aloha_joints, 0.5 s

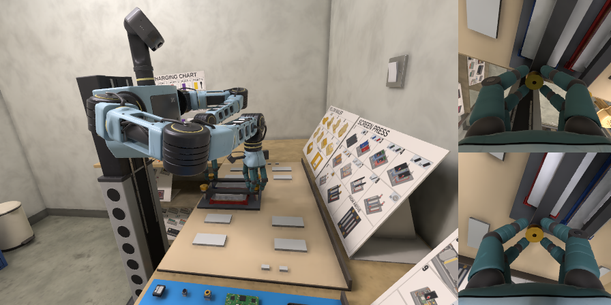R joints 75 27 -86 102 77 -90 -42, 427 -50 75, -1 0 -100, -44 90 1, 18, tips 19 -17 131, 19 17 131, -19 17 131, -19 -17 131. L joints 90 26 -106 138 -103 79 43, 238 46 75, 0 -1 -100, 34 -94 0, 17, tips 19 16 131, 19 -16 131, -19 -17 131, -19 17 131. Torso joints 660. Base. Camera 494 -720 410, -21 93 -29, 98 19 -9
[1.565, 0.454, -1.858, 2.408, -1.792, 1.377, 0.755, 0.15, 0.019, 0.016, 0.131, 0.019, -0.016, 0.131, -0.019, -0.017, 0.131, -0.019, 0.017, 0.131, 1.305, 0.476, -1.497, 1.786, 1.336, -1.570, -0.725, 0.16, 0.019, -0.017, 0.131, 0.019, 0.017, 0.131, -0.019, 0.017, 0.131, -0.019, -0.017, 0.131, 0.660, 0.000, 0.000, 0.000]

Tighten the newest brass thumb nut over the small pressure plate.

[1.443, 0.478, -1.777, 2.410, -1.849, 1.480, 2.023, 0.15, 0.018, 0.017, 0.131, 0.019, -0.016, 0.131, -0.019, -0.017, 0.131, -0.019, 0.016, 0.131, 1.367, 0.473, -1.568, 1.783, 1.375, -1.525, -1.992, 0.16, 0.019, -0.017, 0.131, 0.019, 0.017, 0.131, -0.019, 0.017, 0.131, -0.019, -0.017, 0.131, 0.661, 0.000, 0.000, 0.000]
